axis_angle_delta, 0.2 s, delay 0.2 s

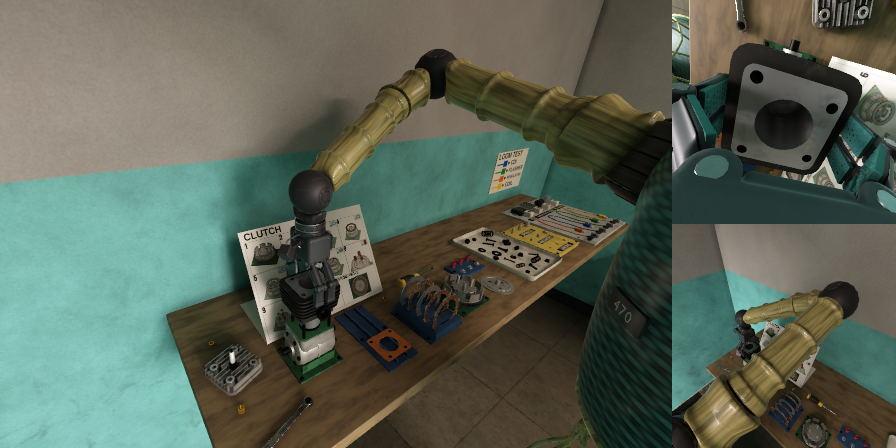R 639 -218 209, 0 0 -100, 77 -63 0, 103. Base. Camera 453 347 642, 21 -89 -41, -97 -24 4

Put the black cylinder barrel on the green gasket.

position: -0.1 0.0 -4.0; gripper: 9.0
base: 0.0 0.0 0.0
